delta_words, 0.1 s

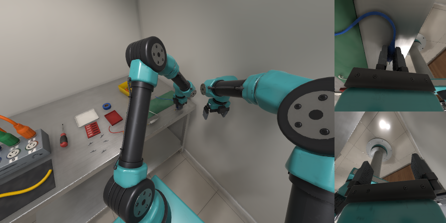R 259 500 463, 0 100 0, 99 0 16, 94. L 89 628 661, 0 100 0, 61 0 -79, 16. Camera 650, 0 72 70, 100 0 0

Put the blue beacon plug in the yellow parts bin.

R right 0 L left 7 up 22 away 1 tipaway 1 cw 2 close 16
